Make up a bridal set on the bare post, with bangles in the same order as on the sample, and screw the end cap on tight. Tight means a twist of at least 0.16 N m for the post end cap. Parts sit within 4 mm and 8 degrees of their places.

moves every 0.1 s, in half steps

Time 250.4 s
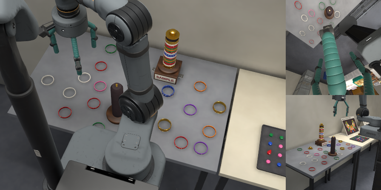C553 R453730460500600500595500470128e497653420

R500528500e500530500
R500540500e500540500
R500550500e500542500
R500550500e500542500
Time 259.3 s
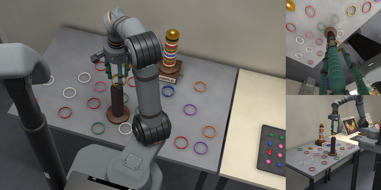C553 R485782479501600500594499466059e507686428

R486508500
hold
R500500500
hold
R500502500
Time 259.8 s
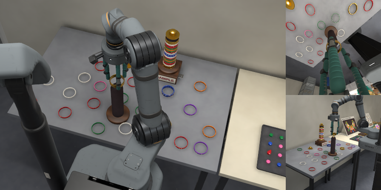C553 R484783479500600500594500466059e506686429

R500514500e505504507
R498530500
R498542502
R498550502
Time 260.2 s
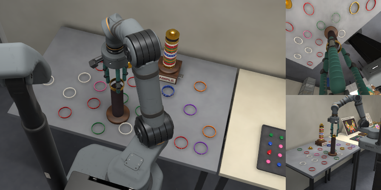C553 R484790479500600499594500466059e506688432

R500564500
R502576500
R502584502
R500588502
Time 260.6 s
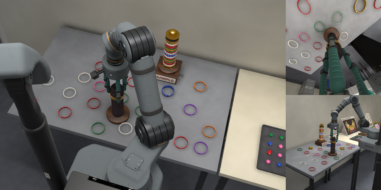C553 R484804479500600499594500466059e503692439

R502584502
R502576502502500500500
R502554502
R502534502500500500517
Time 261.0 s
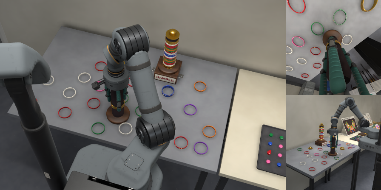C553 R484821479500600500594500466059e498699448

R502518502
R502508502
R500502500
hold
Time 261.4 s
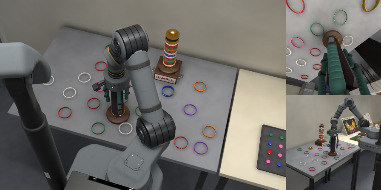C553 R484823479500600500594500466076e498700449

hold
hold
hold
hold
